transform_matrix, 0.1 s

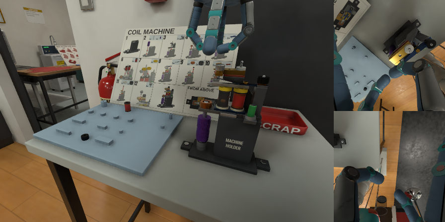R 403 -251 252, 0 0 -100, -69 -73 0, 27, tips 0 -20 111, 94 0 110, 0 20 111, -94 0 110. L 455 62 195, -1 0 -100, 2 -100 0, 3, tips 0 9 110, 94 0 110, 0 -8 110, -95 0 110. Base. Head 22 24. Camera 162 35 212, 85 34 -41, 37 -93 0
right matrix: 0.726 -0.688 -0.004 0.403 -0.688 -0.726 -0.002 -0.251 -0.001 0.004 -1.000 0.252; gripper: 0.027; thumb: 0.000 -0.020 0.111; index: 0.094 0.000 0.110; middle: 0.000 0.020 0.111; ring: -0.094 0.000 0.110
left matrix: 1.000 0.017 -0.010 0.455 0.017 -1.000 -0.004 0.062 -0.011 0.003 -1.000 0.195; gripper: 0.003; thumb: 0.000 0.009 0.110; index: 0.094 0.000 0.110; middle: 0.000 -0.008 0.110; ring: -0.095 0.000 0.110
base: 0.000 0.000 0.000
head: 0.384 0.420

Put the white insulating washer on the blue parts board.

right index: 0.097 0.000 0.107; middle: 0.000 0.019 0.111; ring: -0.096 0.000 0.108
left matrix: 1.000 0.017 -0.011 0.455 0.017 -1.000 -0.003 0.058 -0.011 0.003 -1.000 0.197; gripper: 0.014; thumb: 0.000 0.016 0.111; index: 0.096 0.000 0.109; middle: 0.000 -0.016 0.111; ring: -0.096 0.000 0.109
